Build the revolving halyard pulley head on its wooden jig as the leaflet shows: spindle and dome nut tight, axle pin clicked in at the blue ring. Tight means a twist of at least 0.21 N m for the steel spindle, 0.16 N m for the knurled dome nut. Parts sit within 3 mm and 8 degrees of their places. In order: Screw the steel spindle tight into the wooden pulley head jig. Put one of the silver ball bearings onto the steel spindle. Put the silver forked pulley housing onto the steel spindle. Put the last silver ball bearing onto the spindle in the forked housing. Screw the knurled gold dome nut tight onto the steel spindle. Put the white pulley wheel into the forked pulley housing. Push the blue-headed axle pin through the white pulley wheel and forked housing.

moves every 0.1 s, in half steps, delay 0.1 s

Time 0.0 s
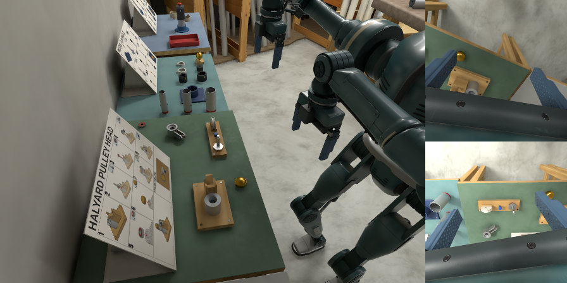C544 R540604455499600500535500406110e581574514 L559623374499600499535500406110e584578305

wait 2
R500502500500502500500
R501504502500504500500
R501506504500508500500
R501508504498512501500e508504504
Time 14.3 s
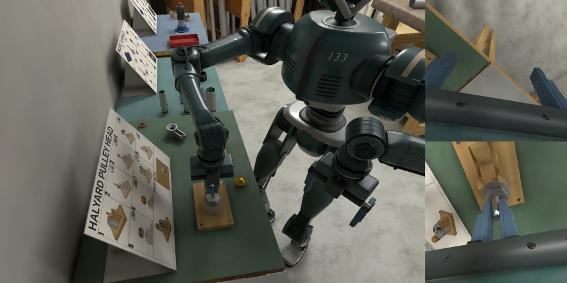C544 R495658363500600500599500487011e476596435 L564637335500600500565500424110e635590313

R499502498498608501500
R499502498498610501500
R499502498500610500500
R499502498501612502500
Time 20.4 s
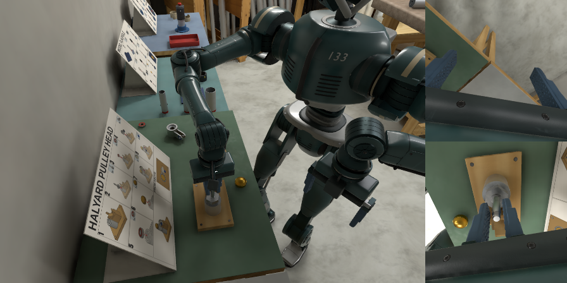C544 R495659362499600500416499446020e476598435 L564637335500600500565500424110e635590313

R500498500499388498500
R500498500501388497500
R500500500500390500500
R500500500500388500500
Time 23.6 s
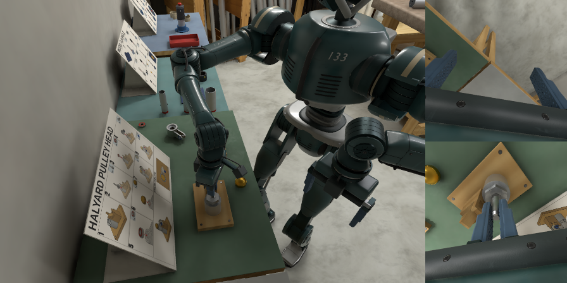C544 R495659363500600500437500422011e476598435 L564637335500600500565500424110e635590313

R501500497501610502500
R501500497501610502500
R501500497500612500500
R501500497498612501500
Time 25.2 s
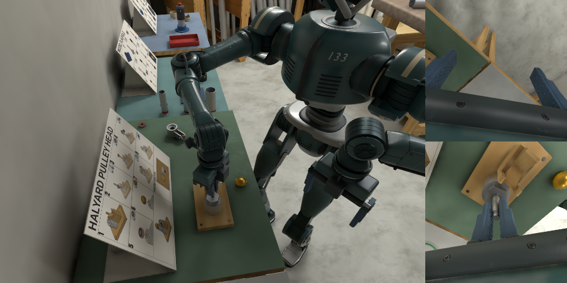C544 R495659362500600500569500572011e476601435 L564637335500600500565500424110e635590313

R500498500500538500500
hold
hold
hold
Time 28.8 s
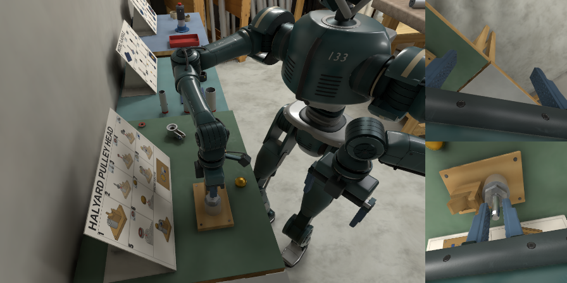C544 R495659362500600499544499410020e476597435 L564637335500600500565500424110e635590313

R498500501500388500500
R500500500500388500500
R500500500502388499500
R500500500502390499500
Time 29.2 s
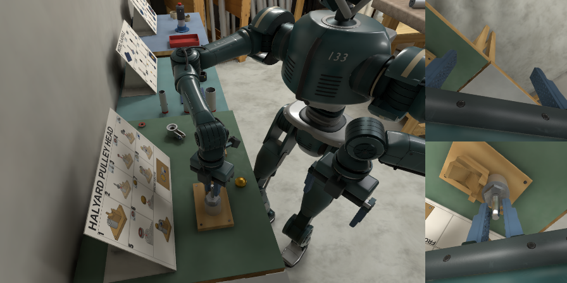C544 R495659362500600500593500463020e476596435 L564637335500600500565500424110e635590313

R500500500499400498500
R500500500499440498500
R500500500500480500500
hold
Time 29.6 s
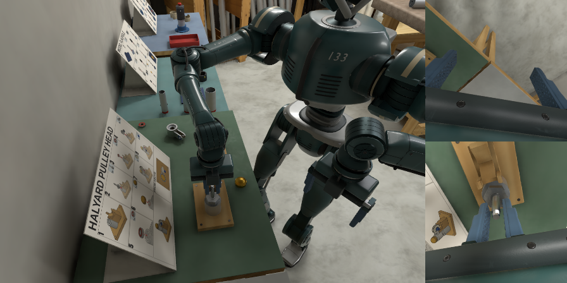C544 R495659362500600500600500510020e476596435 L564637335500600500565500424110e635590313

R500500500500500500480
hold
hold
hold
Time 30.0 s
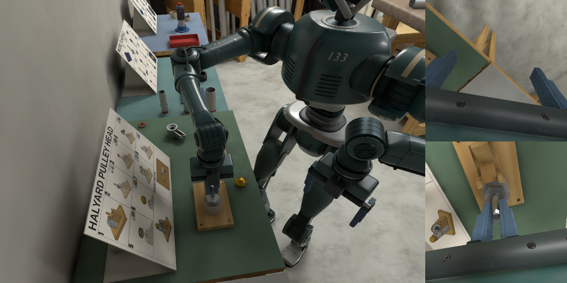C544 R495659362500600500600500510011e476596435 L564637335500600500565500424110e635590313

R500500500500510500500
R500500500500552500500
R500500500500592500500
R500500500501608502500
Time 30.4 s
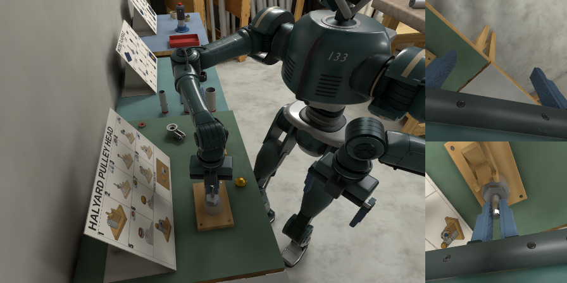C544 R495659362500600500593499464011e476597435 L564637335500600500565500424110e635590313

R500500500501610502500
R502500499500610500500
R502500499500612500500
R502500499501612502500
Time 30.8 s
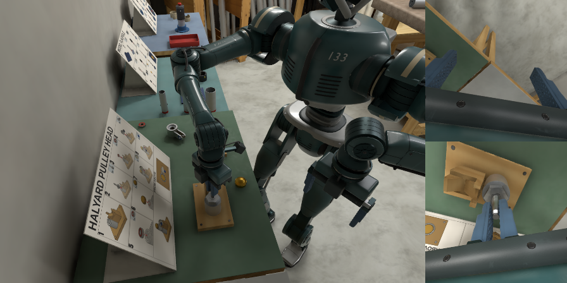C544 R494659362500600500546499411011e476597435 L564637335500600500565500424110e635590313

R502500499501612502500
R502500499501612502500e501494497
R502500499501612502500
R502500499501610502500
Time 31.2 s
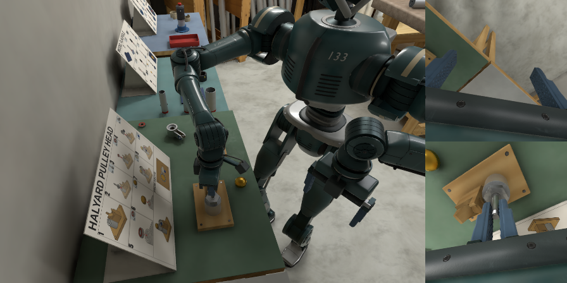C544 R494659363500600500455500411011e476597435 L564637335500600500565500424110e635589313

R502500499501610502500
R501500497501612502500
R501500497501612502500
R501500497498612501500
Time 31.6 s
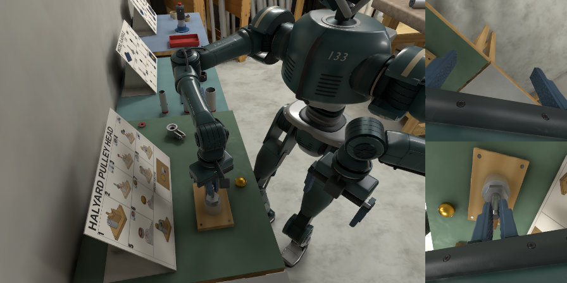C544 R495659363500600501407500463011e476598435 L564637335500600500565500424110e635589313

R501500497498612501500
R501500497501612502500
R501500497501610502500
R501500497499612503500
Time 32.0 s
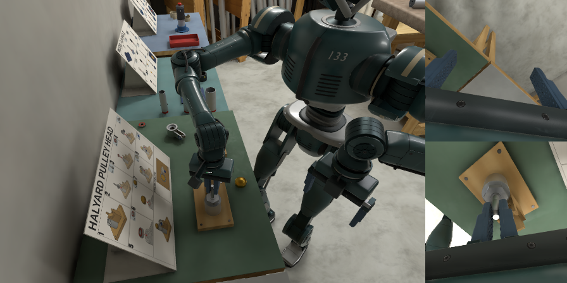C544 R495659363500600501410500544011e476599435 L564637335500600500565500424110e635589313

R499500498499612503500
R499500498501610502500
R499500498501612502500
R499500498501612502500
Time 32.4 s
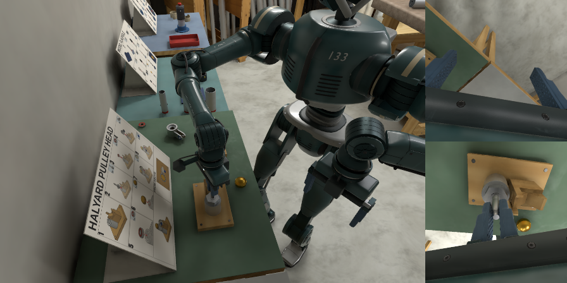C544 R495659363501600500483500599011e476600435 L564637335500600500565500424110e635589313

R499500498501612502500
R499500498501612502500
R499500498501612502500
R500500500503612501500
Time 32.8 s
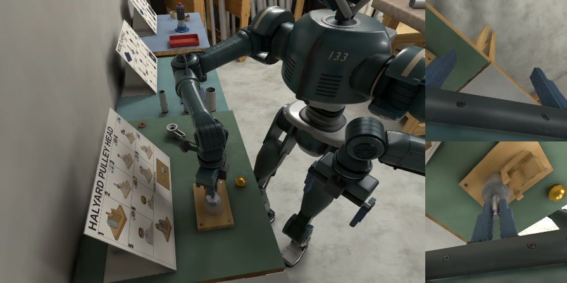C544 R495659362501600499562500579011e476602435 L564637335500600500565500424110e635589313

R500500500503600501500
R500500500503560501500
hold
R500500500500504500500
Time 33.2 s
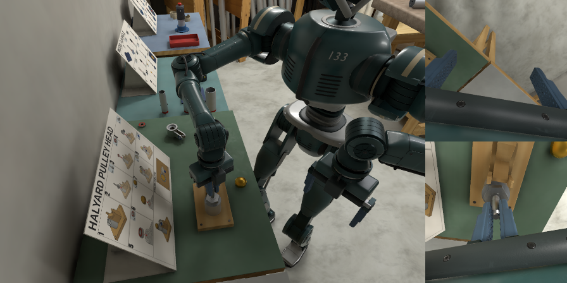C544 R495659362500600500586500551011e477602435 L564637335500600500565500424110e635589313

hold
hold
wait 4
R500502500502500499514
R500502500502500499509
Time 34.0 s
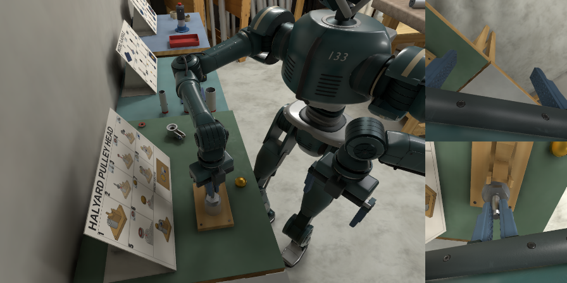C544 R495659362500600500586500550011e477602435 L564637335500600500565500424110e635589313

hold
hold
R500500500500490500524
R500500500500452500500
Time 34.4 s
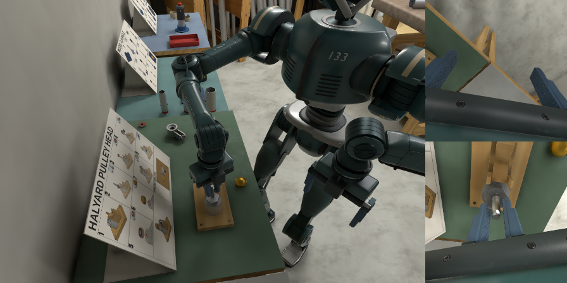C544 R495659362501600500586499551020e477602435 L564637335500600500565500424110e635589313

R500498500500416500500
R502498499499400498500
R502500499499398498500
R500500500499398498500
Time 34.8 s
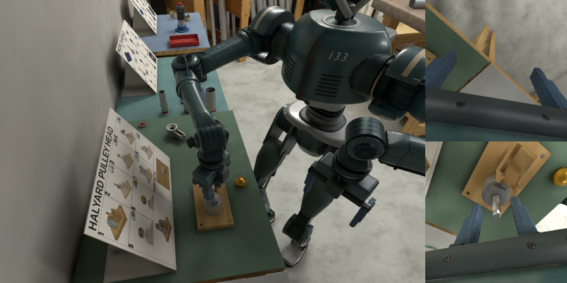C544 R495659362501600501541499591044e477601435 L564637335500600500565500424110e635589313

R500500500500398500500
R499500498500396500500
R501500497500396500500
R500500500499398498500
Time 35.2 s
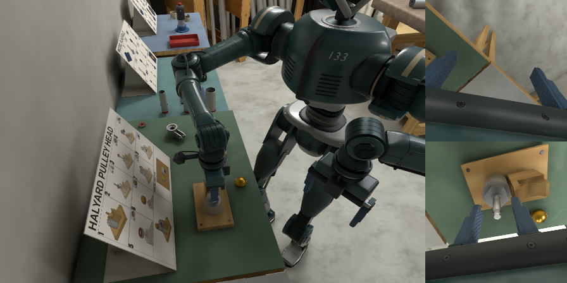C544 R495659362500600501465499594044e477600434 L564637335500600500565500424110e635589313

R502500499499398498500
R500500500500398500500
R502500499500398500500
R502500499499398498500
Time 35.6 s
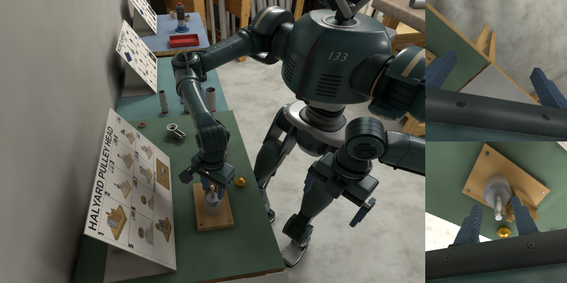C544 R495659362499600501410499543044e477599434 L564637335500600500565500424110e635589313

R502500499499396498500
R499500498500398500500
R499500498500398500500
R500500500499398498500
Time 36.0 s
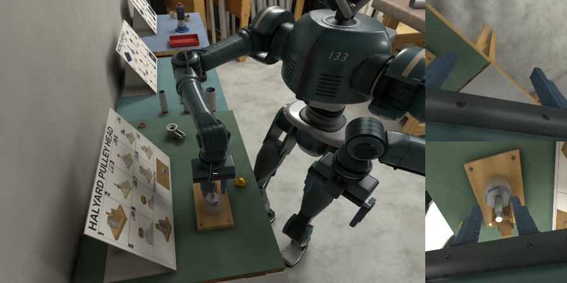C544 R495659362499600500405499468044e477598434 L564637335500600500565500424110e635589313

R500504500499408498500
R500518500500444500500
R500532500
R500538500
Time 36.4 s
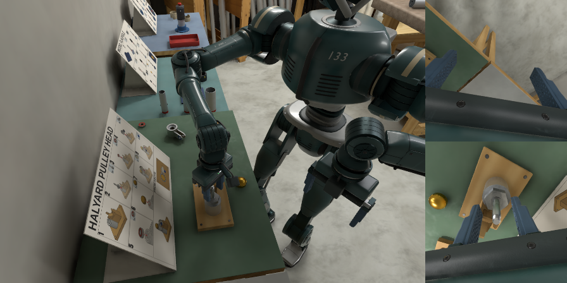C544 R495662362500600500435499424044e477600434 L564637335500600500565500424110e635589313

R500536500
R502522499500500500500
hold
hold
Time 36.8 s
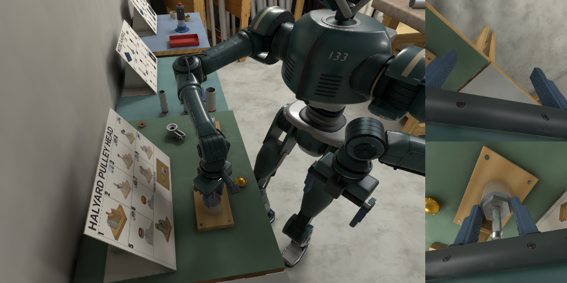C544 R496668362500600500435499424044e477602434 L564637335500600500565500424110e635589313

R500500500500500500460
R500500500500500500460
R500500500500500500462
hold
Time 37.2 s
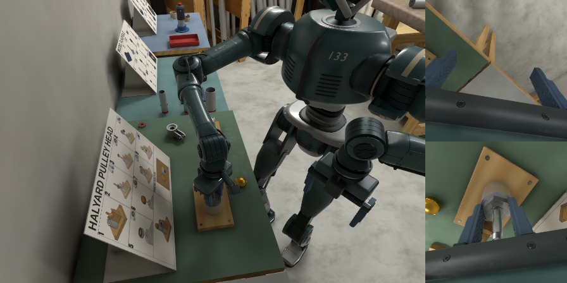C544 R496668362500600500435500424035e477602434 L564637335500600500565500424110e635589313

R498500501500508500500
R497500499500534500500
R497500499500562500500
R497500499500574500500
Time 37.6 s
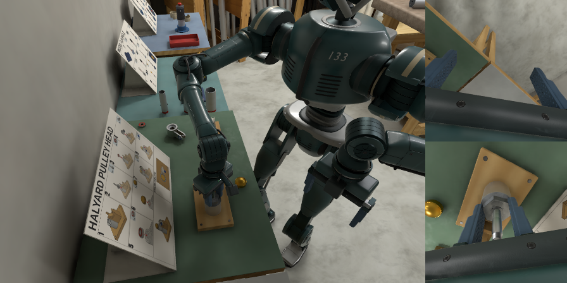C544 R495668362500600500419500442035e478603434 L564637335500600500565500424110e635589313

R497500499501574502500
R497500499501574502500
R498500501501574502500
R498498501501574502500
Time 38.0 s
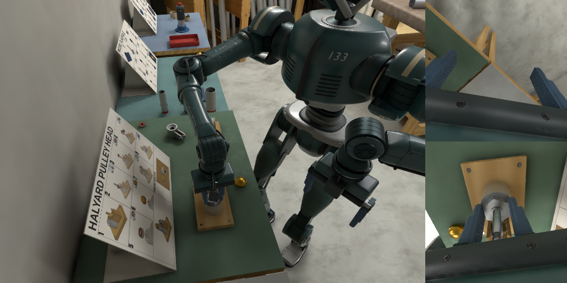C544 R495668361500600500401500487035e478604434 L564637335500600500565500424110e635589313

R498498501501570502500e499498503
R498498501501556502500
R500498500501542502500
R501498502501536502500
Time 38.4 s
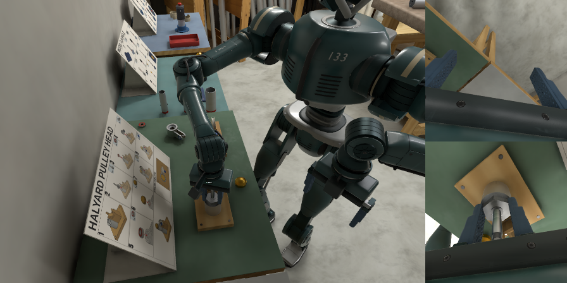C544 R494668361500600500406500533035e478604434 L564637335500600500565500424110e635590313

R501498502501532502500
R501498502501520502500
hold
hold
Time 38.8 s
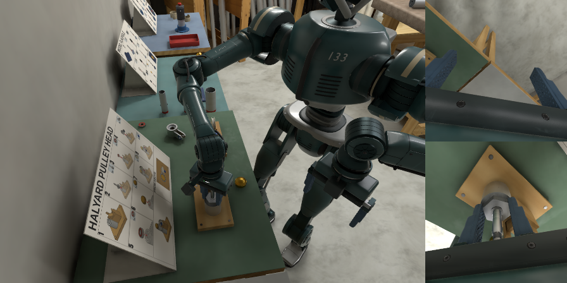C544 R494668361500600500413500549035e478604434 L564637335500600500565500424110e635590313

R502498499500502500514
R502498499500502500509
hold
hold
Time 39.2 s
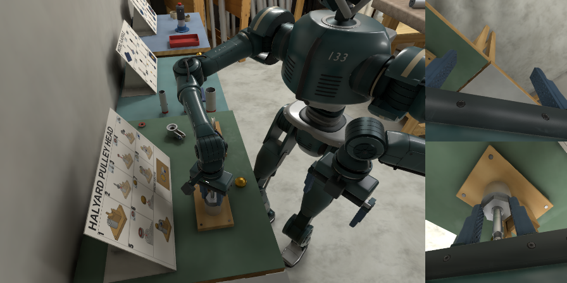C544 R494668361500600500413500549044e478604434 L564637335500600500565500424110e635590313

R498496501
R498480501
R500456500
R501426502
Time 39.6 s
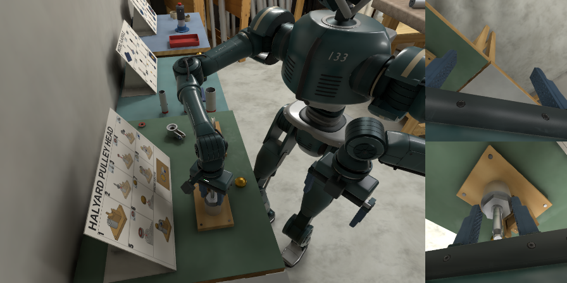C544 R494665361500600500413500549044e477602434 L564637335500600500565500424110e635590313

R493410509
R470424529
R449452554500502500507
R441482574502504499500
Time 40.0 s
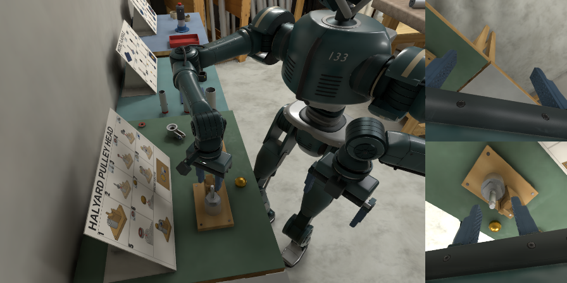C544 R490648366500600500413500550044e472594441 L564637335500600500565500424110e635590313

R445502585502504499500
R454514594
R465520599500504500500
R470522602
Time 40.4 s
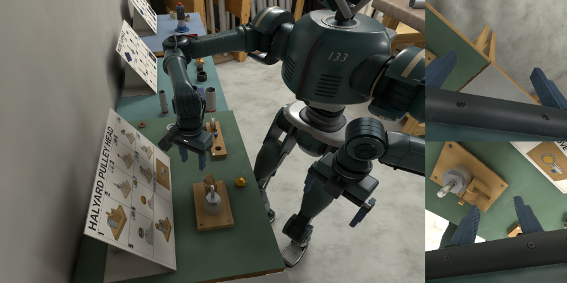C544 R478649388500600500415500552051e466595462 L564637335500600500565500424110e635590313

R473522600502504499500e492500598
R473522600502504499500
R473522600
R473522600500502500500
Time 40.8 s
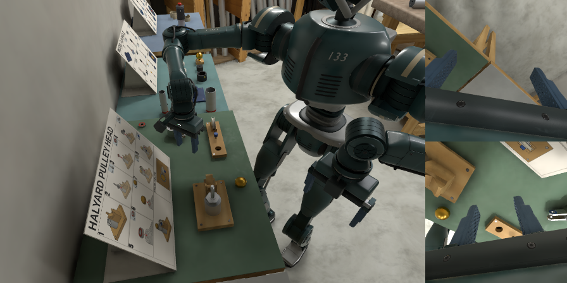C544 R473654407499600500416499554051e465596484 L564637335500600500565500424110e635590313

R472522601500504500500
R469522600502504499500
R467524598502504499500
R456526594500504500500
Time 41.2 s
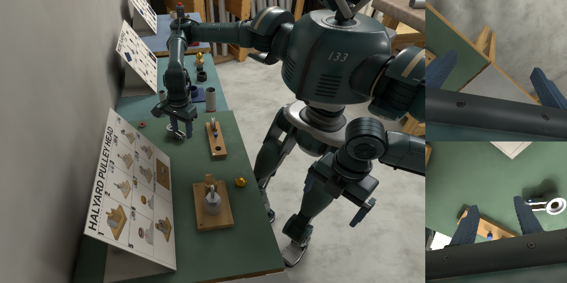C544 R465659431499600500418499557051e471596506 L564637335500600500565500424110e635590313

R445526585500504500500
R429526571500504500500
R417528554502506499500
R406526535
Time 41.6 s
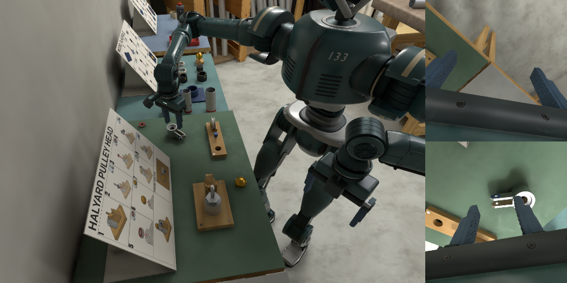C544 R453664446500600500419500559051e477596516 L564637335500600500565500424110e635590313

R400524518500504500500
R397522502500504500500e477502457
R395520490501504502500e471504440
R394518482501504502500
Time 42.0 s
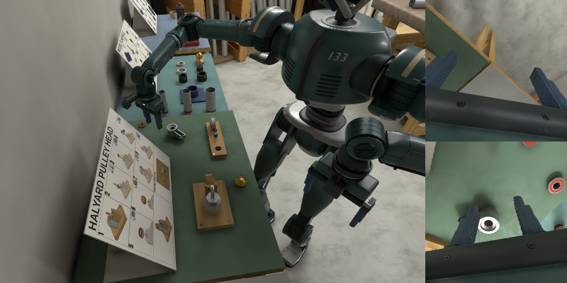C544 R428670449500600500421500562051e472597507 L564637335500600500565500424110e635590313

R403518483
R425512484499502503500
R449508488499502503500
R474504492
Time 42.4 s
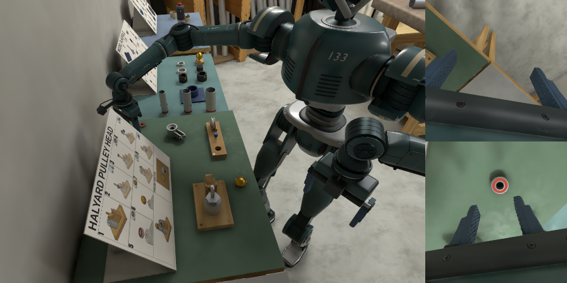C544 R412673447500600500423500563051e468601493 L564637335500600500565500424110e635590313

hold
hold
R502502499
R503514501
